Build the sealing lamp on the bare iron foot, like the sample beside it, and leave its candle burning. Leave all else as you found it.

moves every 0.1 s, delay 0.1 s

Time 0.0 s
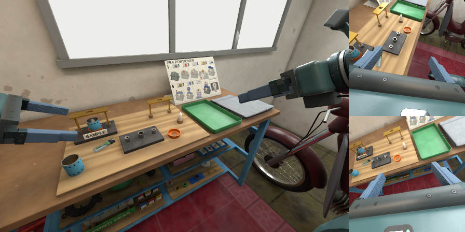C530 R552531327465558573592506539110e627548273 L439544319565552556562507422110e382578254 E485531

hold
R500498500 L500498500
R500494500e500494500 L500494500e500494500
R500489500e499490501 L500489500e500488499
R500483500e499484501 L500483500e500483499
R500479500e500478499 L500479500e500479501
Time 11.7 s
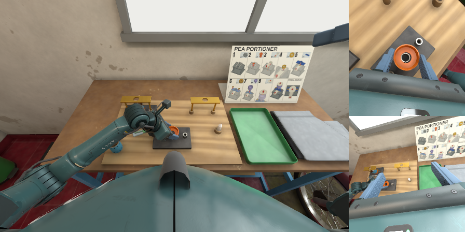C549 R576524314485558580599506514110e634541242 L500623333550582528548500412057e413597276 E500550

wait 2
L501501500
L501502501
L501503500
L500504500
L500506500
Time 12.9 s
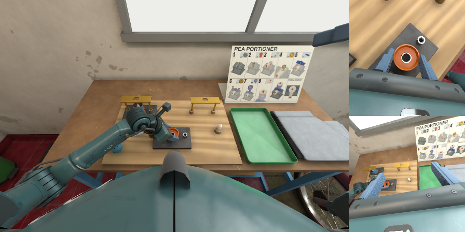C549 R576524314485558580599506514110e634541242 L500627333550582528548500412057e413598275 E500550

L500505499
L500505499
L500506500
L500505500
L500503500
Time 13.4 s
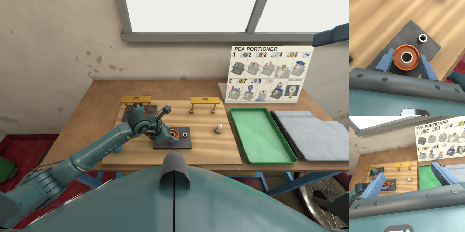C549 R576524314485558580599506514110e634541242 L500630333550582528548500412057e413599274 E500550

hold
hold
L500500500500500500500
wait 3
L500500500500500500515
L500501500
L499501500
hold
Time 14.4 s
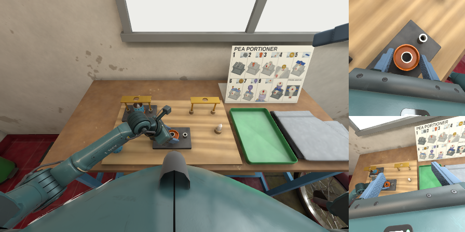C549 R576524314485558580599506514110e634541242 L500630333551581528548500412066e413599273 E500550

R499504501500500500460 L500496500499499501500
R497512503499498499460 L499486500499496501500
R494523507498497499460 L492479500500493500493
R491535511496496498500 L475481496500489500500
R489543513496494497460 L458487493499487501500
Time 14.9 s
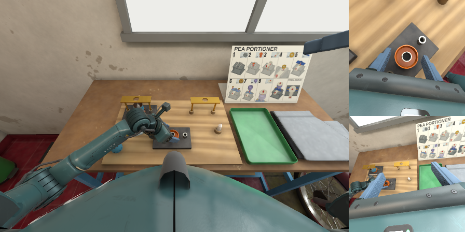C549 R575529316483560579598506517105e633545243 L499625333549582530553500415069e412598274 E500550

R487547513496494497460 L450492492499486501500
R487548514495494498460 L448495491499486501500
R488547514495494497460 L447497490499487501500
R488547514496494497461 L447497491499487501500
R488547514496494498500 L447497491499487500500
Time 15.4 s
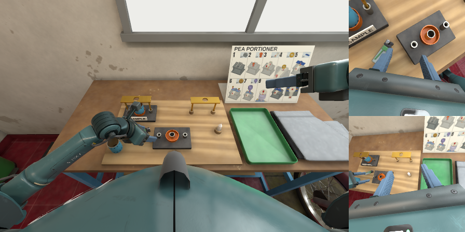C549 R568555324478567571596503527061e631557245 L472620328538583540573500432065e394593261 E500550

R489548514495494498500 L447497491499487500500
R488547514495494497500 L449497491499487501500
R488547514496494497500 L455497492500489501500
R489547515496494497500 L467498494500492501500
R489548514495494497500 L480499496500495501500
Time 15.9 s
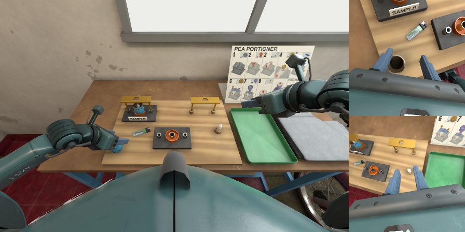C549 R562582331474574562592501539031e627568249 L444619324527584547587500451065e376577246 E500550

R489547514495494497500 L491500498
R489546514496494498500 L498500500
R489544514496494498500
R490539512496495498500
R493528508497497498500
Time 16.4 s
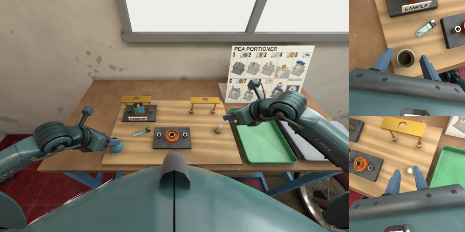C549 R555608339471581551587500550031e618580254 L439618323524584548589500455065e373572243 E500550

R496517505499498499500
R499508502
hold
hold
R500499500
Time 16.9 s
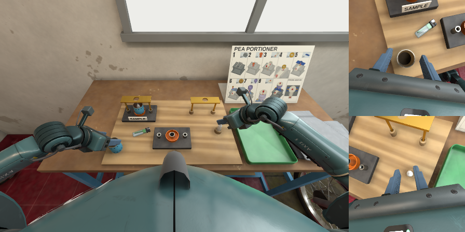C549 R553617342470583548585500553031e614584256 L439618323524584548589500455065e374572243 E500550

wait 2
R500506501
R500515501
R500522501
R501524502
R501521501
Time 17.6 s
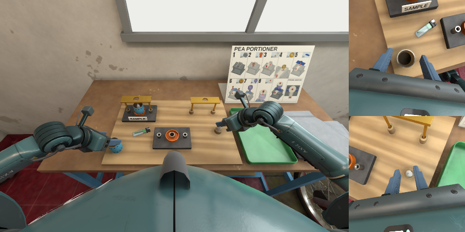C549 R553623342470583548585500553031e614585255 L439618323524584548589500455065e374572243 E500550

R500516500
R500509500
hold
hold
R500500500499500500469
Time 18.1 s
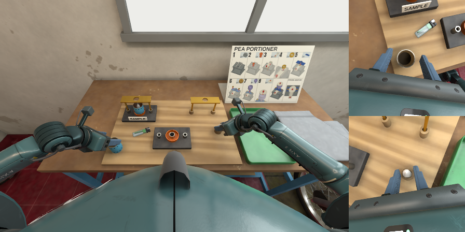C549 R553630342470583548585500553031e612587254 L439618323524584548589500455065e374572243 E500550

hold
hold
hold
hold
hold
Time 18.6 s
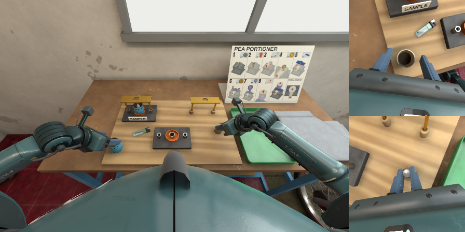C549 R553630342470583547585500553015e612587254 L439618323524584548589500455065e374572243 E500550

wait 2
R500489500
R499477499
R491467498500498500500
R479465496500494500500
R464477494500490500500
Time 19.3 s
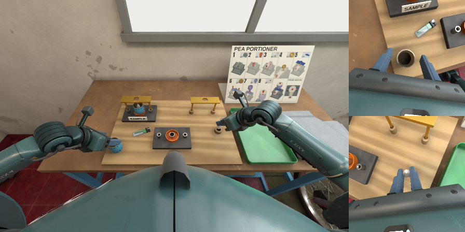C549 R551619342469583547584500555015e613585256 L439618323524584548589500455065e373572243 E500550

R452493491500488500500
R446501490500486500500
R445502490500486500500
R446502490500486500500
R447502490501486500500
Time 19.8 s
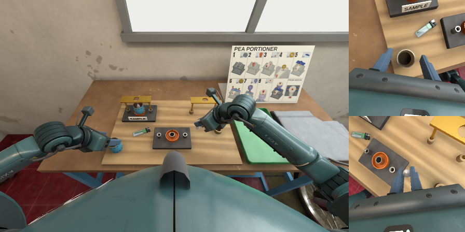C549 R523616337459583538568500573015e602590268 L439618323524584548589500455065e374572243 E500550

R448503490500486500500
R452503490500487501500
R465504493500490501500
R480505496500494500500
R491504498500497500500
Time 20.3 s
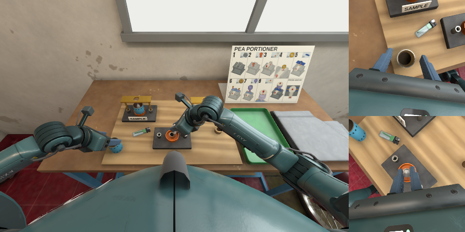C549 R499618333452583528549500587015e587594278 L439618323524584548589500455065e374572243 E500550

hold
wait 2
R500500500
R499501500
R499503500
R499505499
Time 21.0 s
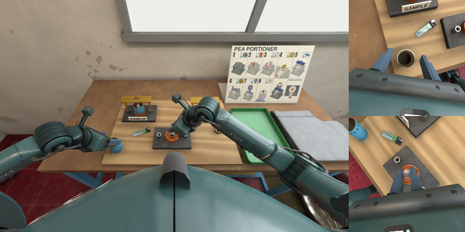C549 R498619333451583527548500588015e585595278 L439618323524584548589500455065e374572243 E500550

R500505500e498504496
R500505500
R500505500
R500506500
R500507500
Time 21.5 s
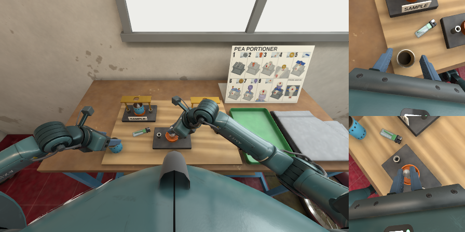C549 R497621333451583527548500588015e584596277 L439618323524584548589500455065e374572243 E500550

R500508500
R500509500
R500509500
R500510500
R500510500
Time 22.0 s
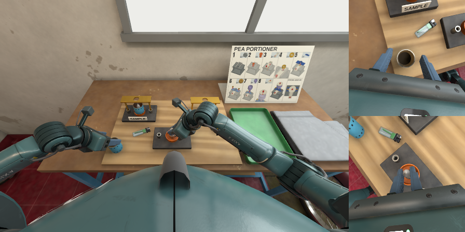C549 R498624333451583527548500588015e584596276 L439618323524584548589500455065e373572243 E500550

R500510500
R500510500
R500510500
R500510500
R500511500
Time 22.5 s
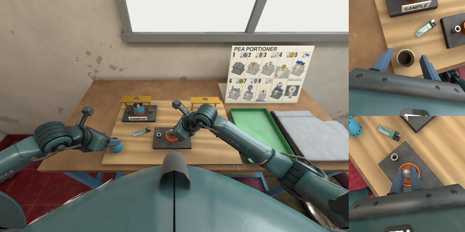C549 R498626333451583527548500588015e584597276 L439618323524584548589500455065e373572243 E500550

hold
hold
R500506500
R500502500499500499516
hold
hold
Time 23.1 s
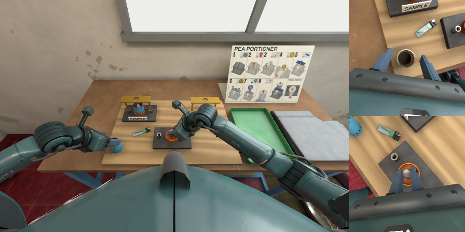C549 R498626333451583527548500588022e585597275 L439618323524584548589500455065e374572243 E500550

R500499500
R500497500500500500526 L500501500
R500490500500498500500 L500507500
R500481500500496500500 L501514499
R503471502500493500500 L502518499
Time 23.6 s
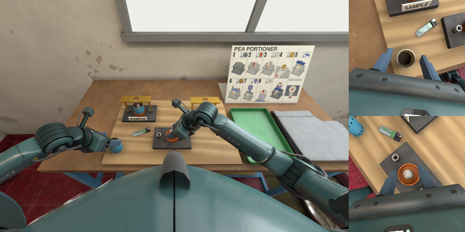C549 R498623333451583526546500589053e585596276 L439620323524584548589500455065e374573243 E500550

R507465506500491500500 L501518500
R517473517500490501500 L501515500
R527486527500490501500 L500513499499500500479
R532493532500490500500 L500507500
R533497533500490500500
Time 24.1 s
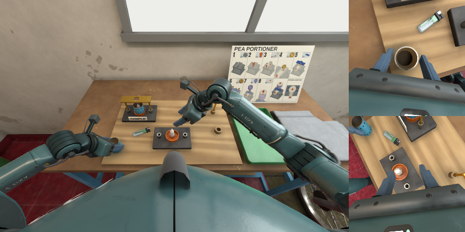C549 R507611342446583517530500595057e589588284 L440628323524585547589500455059e376577241 E500550

R533498533500491500500
R533498533501491500500
R533498533501491501500e497488512
R532499532501491500500
R530499531501491500500
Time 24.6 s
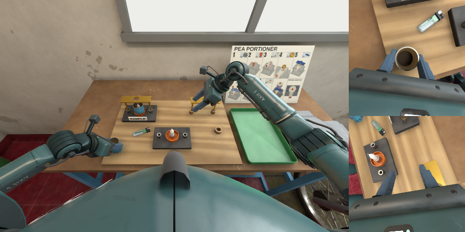C549 R526609359443582507513500599057e592580290 L440628323524585547589500455048e376577241 E500550

R528499529500492500500
R522499522500495500500
R514500513501497500500
R507501506
R502500502
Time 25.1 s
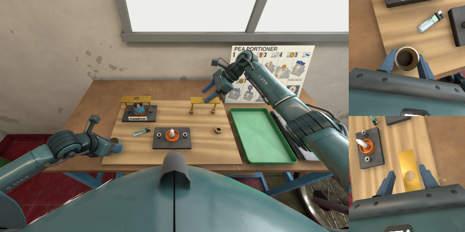C549 R538609371442582501502500600057e588572297 L440629323524585547589500455048e376577241 E500550

R500500501500500499500
hold
R500501500
hold
hold
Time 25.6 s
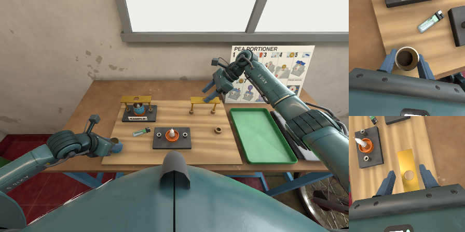C549 R538609371443582501501500600057e587571298 L440629323524585547589500455048e376577241 E500550

L509496502500502500500
L519492504500504500500
L529488505500507500500
L537484507500510500500
L542481508500511500500
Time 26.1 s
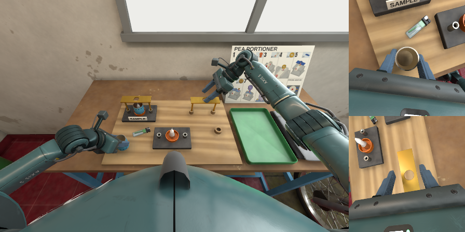C549 R538609371443582501502500600057e587571298 L449625325528585545585500448048e380582246 E500550

L544480509500512500500
L544480509500512500500
L544480508500511499500
L544481508500511499500
L544481508500512500500
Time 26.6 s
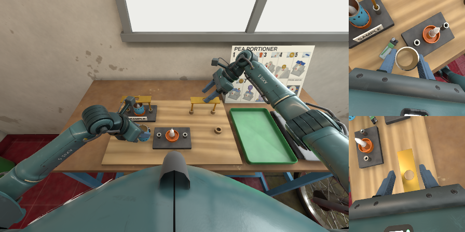C549 R538609371443582501501500600057e587571298 L473614329537585538572500430048e394591264 E500550

L544480508500512500500
L543481508500511500500
L541482507500511500500
L536485506500510500500
L524496504500508499500
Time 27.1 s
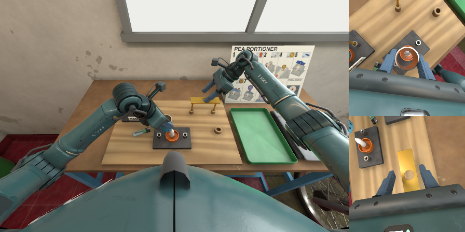C549 R538609371443582501501500600057e587571298 L497603332544585529555500416048e412592283 E500550

L511507502500506499500
hold
L500502500
hold
hold
L499511499
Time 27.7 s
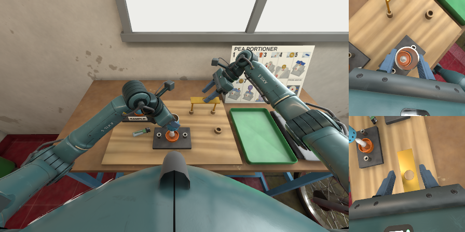C549 R538609371443582501501500600057e587571298 L502605333547584526549500413048e417591286 E500550

L498523499
L498530499e498510485
L499532499e499510485
L500527500501501500500e499508489
L500519500
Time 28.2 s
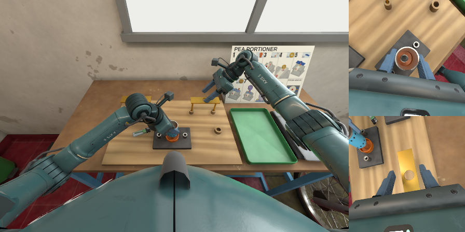C549 R538609371443582501502500600057e587571298 L501617333547585526549499413048e415595281 E500550

L500513500500500501500
L500510500
L500506500
hold
hold
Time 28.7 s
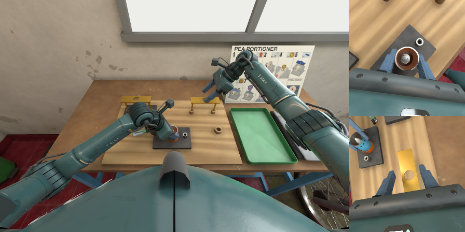C549 R538609371443582501501500600057e587571298 L501624333546585526548500412048e415597279 E500550

L499501500500500500515
hold
hold
hold
hold
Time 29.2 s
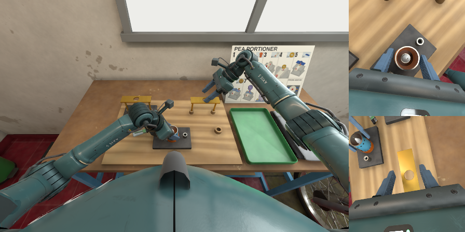C549 R538609371443582501501500600057e587571298 L501624333547585526548500413063e415597278 E500550

hold
L500499499500502501527
L499497498501505502500
L496494498501509503500
L494492497501513504500
L492494497501516506500
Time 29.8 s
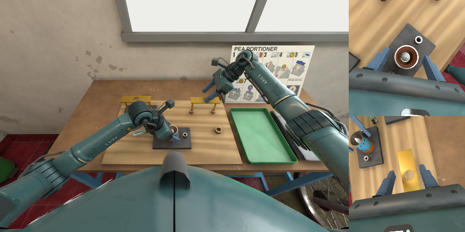C549 R538609371443582501501500600057e587571298 L500623332546586523541502409084e414595280 E500550

L490497498502517506500
L488499501502517506500
L487501502502516506500
L487502502502516506500
L486503502501517507500
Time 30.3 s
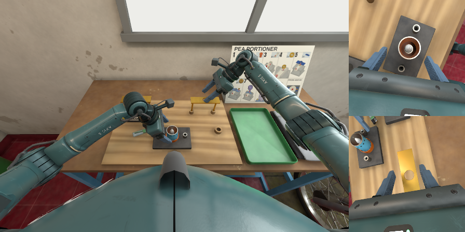C549 R538609371443582501501500600057e587571298 L495621332542590513511509401090e410589285 E500550

L486502502501517507500
L486502502502517506500
L485503502502517506500
L485503502502517506500
L486502502502517506500
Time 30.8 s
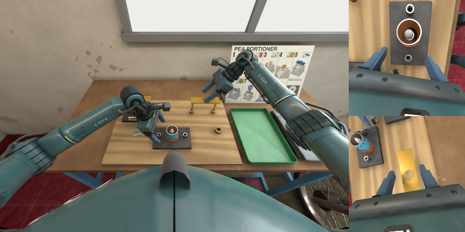C549 R538609371443582501501500600057e587571298 L487623333534594504477513403090e407583289 E500550

L486502502502516506500
L486502503502516507500
L486502503502517507500
L486502503501517506500
L485502502501516506500
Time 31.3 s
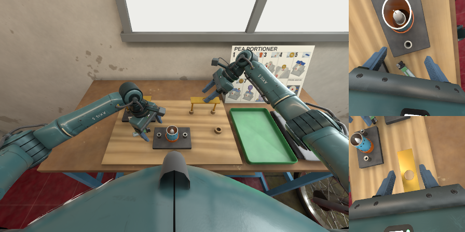C549 R538609371443582501501500600057e587571298 L479624334523597499446512417090e406579292 E500550

L485502503502517506500
L486502503502517506500
L486501503502516506500e499496502
L485502503502517507500
L486502503502517506500
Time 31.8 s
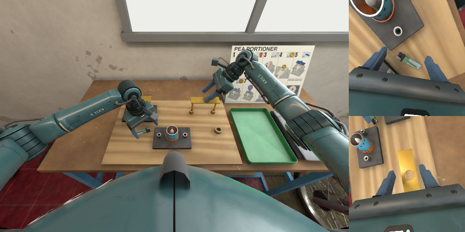C549 R538609371443582501501500600057e587571298 L471625336511599498421507439090e404575294 E500550

L486501503502515506500
L488501503501513505500
L492501502501510504500
L496501502501506502500
hold
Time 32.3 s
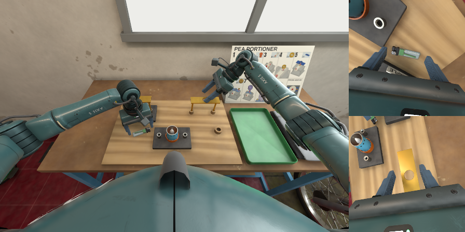C549 R538609371443582501502500600057e587571298 L464626338501600500407500462090e403572294 E500550

L499500500
hold
hold
L501507500500499500500
L501514500
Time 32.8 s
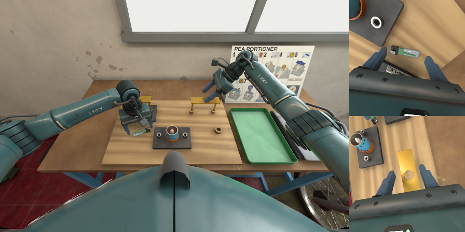C549 R538609371443582501501500600057e587571298 L464626338500600500407500464090e403572294 E500550

L501517499500499500500
L501517499
L500515500
L500511500
L500506500
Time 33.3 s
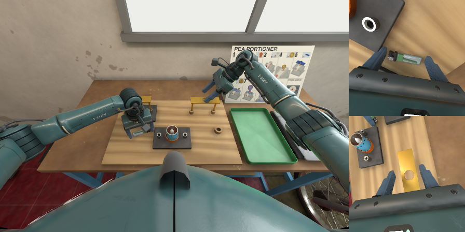C549 R538609371443582501501500600057e587571298 L464634338500600500407500463090e404575293 E500550

hold
hold
L500500500500500500491
hold
hold
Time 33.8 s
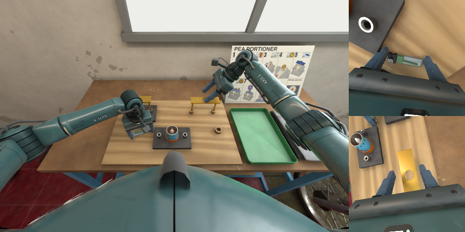C549 R538609371443582501501500600057e587571298 L464636338500600500407500463083e404575293 E500550

hold
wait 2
L500490500
L502479498
L510472488
L518470477
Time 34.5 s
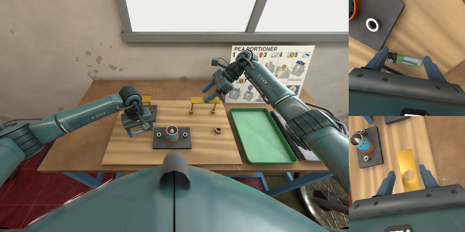C549 R538609371443582501501500600057e587571298 L465630337500600500407500463083e404574294 E500550

L524472470500499500500
L528475468
L533480475e520505510
L536485485e526500515
L531492496e523492517
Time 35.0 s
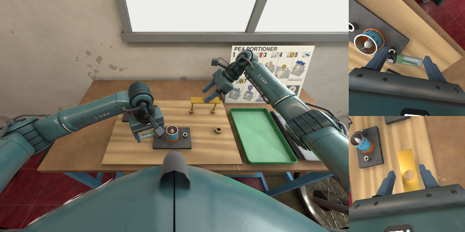C549 R538609371443582501501500600057e587571298 L480616322500600500407500462083e408573297 E500550

L521497503e517492513
L510500503
L503500501
hold
hold
L502503501500500500490
